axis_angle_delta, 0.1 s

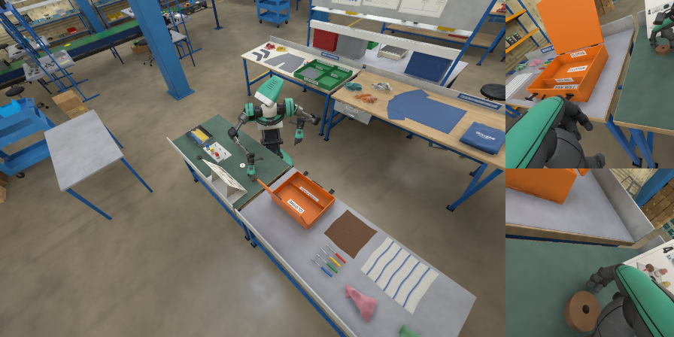R 686 -230 22, 0 0 -100, 99 -11 0, 74, tips 15 2 124, 24 92 125, 7 91 125, -10 41 66, -21 39 59. L 450 203 183, 6 -19 -98, -98 19 -9, 23, tips 15 -21 124, 15 -73 125, 6 -43 74, -10 -40 66, -21 -39 60. Base. Camera 1903 -119 1656, -63 -6 -78, 5 99 -12

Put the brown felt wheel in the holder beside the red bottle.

right position: 0.0 0.0 -0.2; gripper: 7.5; thumb: 0.0 0.0 0.0; index: 0.0 0.0 0.0; middle: 0.0 0.0 0.0; little: 0.0 0.0 0.0
left position: 0.0 0.0 0.0; gripper: 2.2; thumb: 0.0 0.0 0.0; index: 0.0 0.0 0.0; middle: 0.0 0.0 0.0; ring: 0.0 0.0 -0.1; little: 0.0 0.0 -0.1
base: 0.0 0.0 0.0
